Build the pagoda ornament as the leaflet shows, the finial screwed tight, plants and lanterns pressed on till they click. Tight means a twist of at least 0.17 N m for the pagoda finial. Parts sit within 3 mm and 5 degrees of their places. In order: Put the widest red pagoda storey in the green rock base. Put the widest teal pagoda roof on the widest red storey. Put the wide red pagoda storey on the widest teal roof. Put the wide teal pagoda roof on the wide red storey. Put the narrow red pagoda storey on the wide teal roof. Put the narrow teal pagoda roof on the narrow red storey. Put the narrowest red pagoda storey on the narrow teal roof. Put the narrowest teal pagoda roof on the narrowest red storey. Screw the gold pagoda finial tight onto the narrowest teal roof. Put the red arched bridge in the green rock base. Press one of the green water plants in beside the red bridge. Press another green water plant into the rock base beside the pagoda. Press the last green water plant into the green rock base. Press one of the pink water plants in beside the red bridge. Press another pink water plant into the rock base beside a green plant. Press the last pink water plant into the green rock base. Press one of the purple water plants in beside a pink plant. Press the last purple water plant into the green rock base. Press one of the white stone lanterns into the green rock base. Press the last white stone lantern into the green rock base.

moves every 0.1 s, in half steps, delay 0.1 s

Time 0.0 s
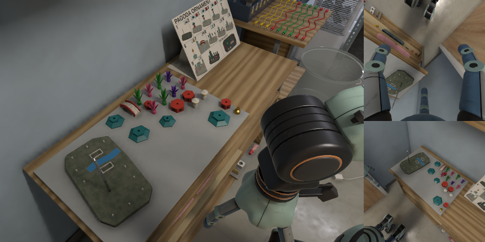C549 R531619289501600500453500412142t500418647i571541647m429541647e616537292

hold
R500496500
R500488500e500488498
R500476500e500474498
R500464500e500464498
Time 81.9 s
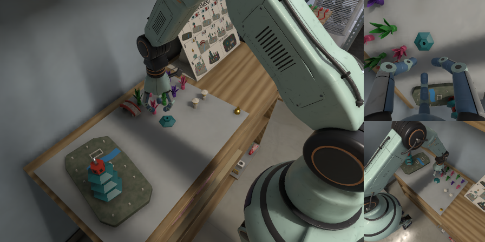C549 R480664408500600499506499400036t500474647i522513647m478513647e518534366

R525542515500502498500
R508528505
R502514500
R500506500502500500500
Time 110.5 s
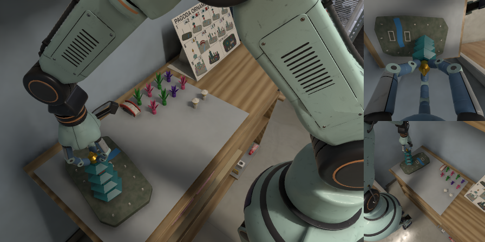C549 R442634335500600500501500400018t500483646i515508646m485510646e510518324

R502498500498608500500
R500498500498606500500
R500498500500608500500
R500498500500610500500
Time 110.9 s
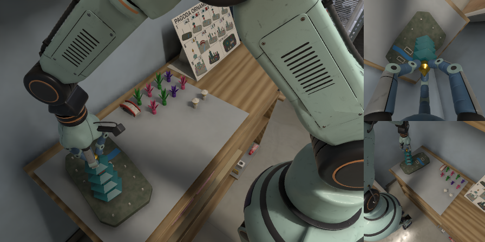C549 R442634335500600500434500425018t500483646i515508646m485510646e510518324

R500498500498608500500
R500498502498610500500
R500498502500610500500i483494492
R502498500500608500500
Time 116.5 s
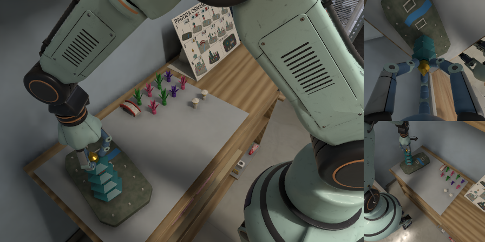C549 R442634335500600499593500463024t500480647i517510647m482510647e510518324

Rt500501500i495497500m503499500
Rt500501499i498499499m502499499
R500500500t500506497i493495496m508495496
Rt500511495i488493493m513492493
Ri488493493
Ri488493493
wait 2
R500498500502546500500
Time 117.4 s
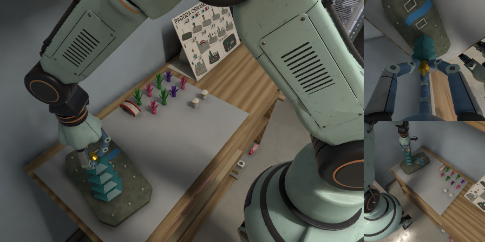C549 R442634335500600499593500463019t500482646i514508647m485509647e510518324

R498498500502594498500
R498498502500606500500t500510496i488493493m513492493
R500498502500608500500t500512495i486492492m514490492
R500498502500610500500i483490490m516489490
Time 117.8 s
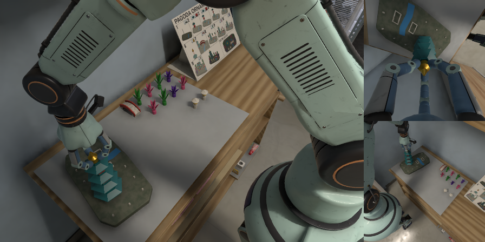C549 R442634335500600500551500414019t500482646i514508647m485510647e510518324

R500498502500610500500t500513494m516488490
R500498502500610500500
R500498502500606500500
R502498502500608500500
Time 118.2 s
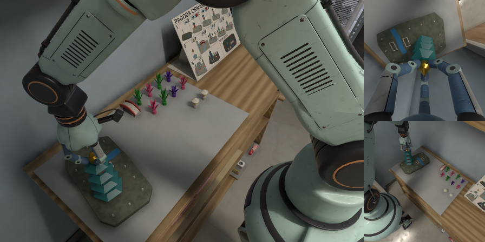C549 R442634335501600500480500402019t500483646i514509647m485509647e510518324

R502498502500610500500
R502498502500610500500
R502498502500608500500
R502498502500608500500
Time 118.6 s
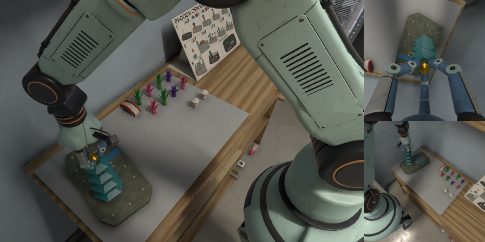C549 R442634335501600500409501458019t500483646i514509647m485509647e510518324

R502498502500608500500
R502498500500610500500
R502498500500608502500
R502498500500610502500
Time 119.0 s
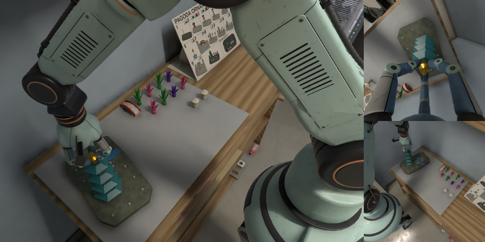C549 R442634335501600500404501528018t500483646i514508647m485509647e510518324

R502498500498610500500
R502498500498608500500
R502498500500608500500
R502498500500610500500
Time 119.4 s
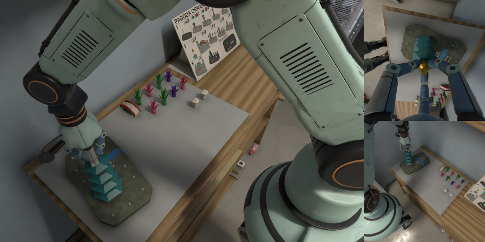C549 R442634335500600500457500590018t500483646i514508647m485509647e510518324

R500498500500608500500
R500498500500610500500
R500498500500612500500
R500498500500610500500
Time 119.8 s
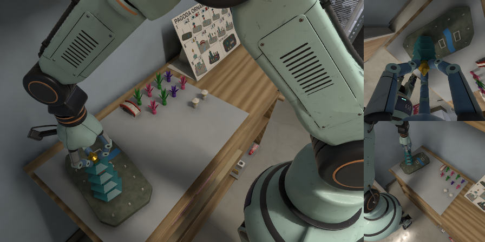C549 R442634335501600500538500593018t500482646i514508647m485509647e510518324

R500498500500608500500
R500498500500610500500
R500498500500604500500t500509496i486493492m512491493
R500498500500564500500t500503499i495497498m504497498
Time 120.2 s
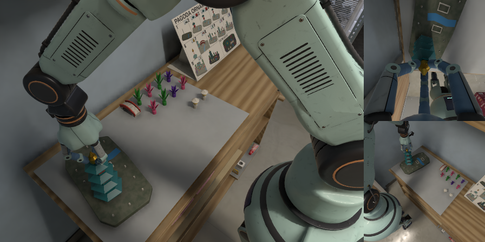C549 R442634335501600500597499525018t500482646i514508647m485509647e510518324

R500498500500522500500t500499500i501500500m499501500
Rt500497500i503501500m498501500
Rt500495500i504502500m496502500
Rt500493499i507504499m495503499
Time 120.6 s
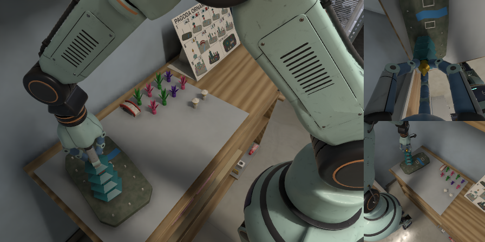C549 R442634335501600500600499506023t500480647i516509647m483510647e510518324

Rt500496500i505503500m496502500
Rt500499500i503502500
R500500500500494500500
R500500500502454500500
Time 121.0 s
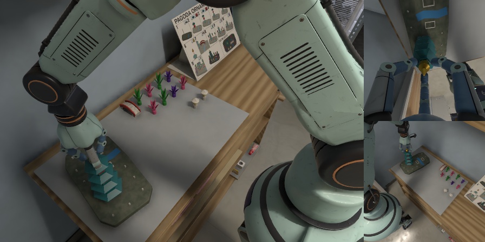C549 R442634335501600500600499506034t500475646i521512647m479512647e510518324

R500500500502412500500
R500500500500396500500
R500500500500392500500
R500500502500392500500
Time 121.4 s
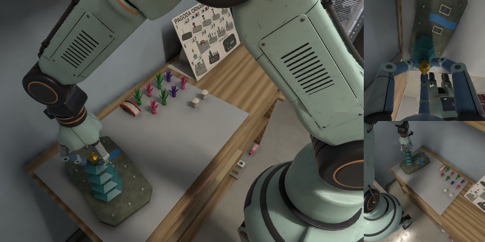C549 R442634335500600500581499558034t500475646i521513647m479512647e510518324

R500500500500390500500
R500500500500390500500
R500500500500390500500
R500500500500394500500
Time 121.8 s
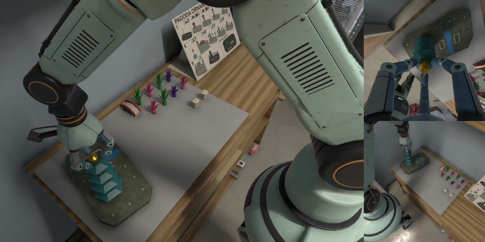C549 R442634335500600500511500599034t500475646i521513647m479512647e510518324

R500500500500394500500
R500500500500392500500
R500500500500390500500
R500500500500392500500
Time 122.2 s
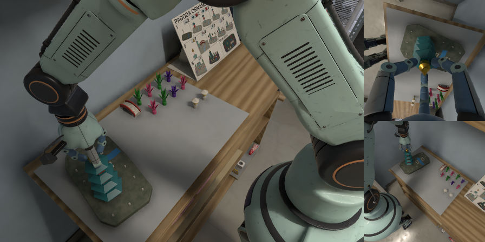C549 R442634335500600500434500576034t500475646i521513647m479512647e510518324

R500500500502392500500
R500500500502392500500
R500500500500392498500
R500500502500390498500
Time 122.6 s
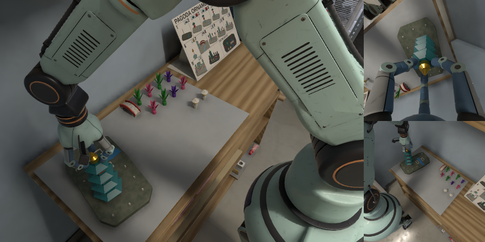C549 R442634335500600500400500503034t500475646i521513647m479512647e510518324

R500500500500390500500
R500500500500392500500
R500500500500390500500
R500500500502390500500
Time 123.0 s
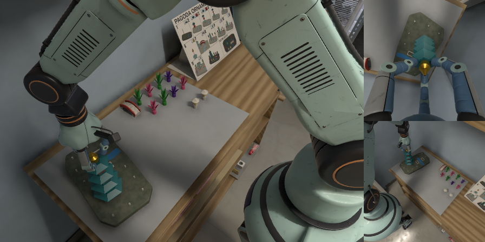C549 R442634335500600500439500421034t500475646i521513647m479512647e510518324

R500500500502392500500
R500500500500392500500
R500500500500392500500
R500500500500392500500
